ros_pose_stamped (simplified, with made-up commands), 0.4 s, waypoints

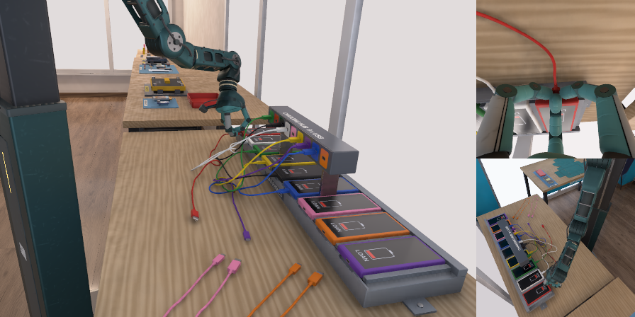R 510 -37 39, 25 -11 -96, 87 46 17, 5, tips 0 -14 137, 14 8 137, 1 -1 129. Base. Camera -324 -898 412, 65 67 -36, 73 -69 4
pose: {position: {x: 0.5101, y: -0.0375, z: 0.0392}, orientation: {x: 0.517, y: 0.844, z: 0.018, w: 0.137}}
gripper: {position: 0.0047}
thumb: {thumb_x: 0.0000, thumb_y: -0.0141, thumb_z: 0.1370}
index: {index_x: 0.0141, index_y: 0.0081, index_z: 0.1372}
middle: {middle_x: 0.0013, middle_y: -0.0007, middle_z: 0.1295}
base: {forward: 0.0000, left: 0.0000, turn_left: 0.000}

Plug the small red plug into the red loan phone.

pose: {position: {x: 0.5136, y: -0.0392, z: 0.0402}, orientation: {x: 0.518, y: 0.844, z: 0.019, w: 0.139}}
gripper: {position: 0.0000}
thumb: {thumb_x: 0.0000, thumb_y: -0.0051, thumb_z: 0.1305}
index: {index_x: 0.0011, index_y: 0.0031, index_z: 0.1282}
middle: {middle_x: 0.0013, middle_y: -0.0011, middle_z: 0.1296}
base: {forward: 0.0001, left: 0.0000, turn_left: 0.000}
